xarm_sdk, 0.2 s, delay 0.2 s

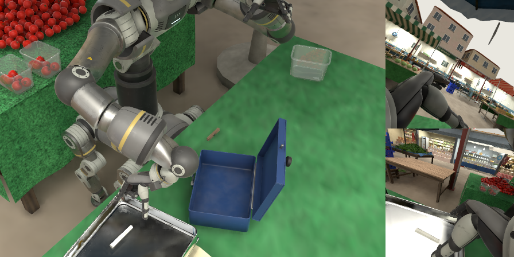R 523 -534 217, -1 -45 -89, -100 1 0, 57, tips 13 -9 104, 13 84 105, 5 36 63, -8 33 56, -18 32 50. L 603 -93 577, 36 -92 -14, -89 -30 -34, 81, tips 13 10 103, 18 -89 104, 3 -89 105, -11 -90 102, -24 -88 86. Camera 1052 -976 1129, -44 58 -69, 79 61 0
right.set_servo_cartesian([523.5, -533.5, 217.2, 179.8, -26.9, -90.3])
right.set_gripper_position(597)
right.move_thumb(12.8, -8.9, 103.6)
right.move_index(12.6, 84.1, 105.4)
right.move_middle(4.8, 36.4, 62.8)
right.move_ring(-8.5, 33.1, 56.1)
right.move_little(-18.1, 32.3, 50.2)
left.set_servo_cartesian([603.5, -92.7, 577.3, -112.9, -68.4, -137.1])
left.set_gripper_position(850)
left.move_thumb(12.6, 10.3, 103.3)
left.move_index(17.8, -89.0, 104.3)
left.move_middle(3.3, -89.5, 105.3)
left.move_ring(-10.6, -90.1, 102.1)
left.move_little(-23.6, -87.9, 85.7)

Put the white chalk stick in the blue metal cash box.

right.set_servo_cartesian([523.9, -562.2, 180.7, 180.0, -27.2, -90.4])
right.set_gripper_position(370)
right.move_thumb(12.9, 6.7, 92.1)
right.move_index(12.8, 69.6, 91.1)
right.move_middle(4.7, 36.4, 62.7)
right.move_ring(-8.5, 33.2, 55.9)
right.move_little(-18.2, 32.6, 50.3)
left.set_servo_cartesian([604.1, -92.8, 576.9, -113.0, -68.4, -137.1])
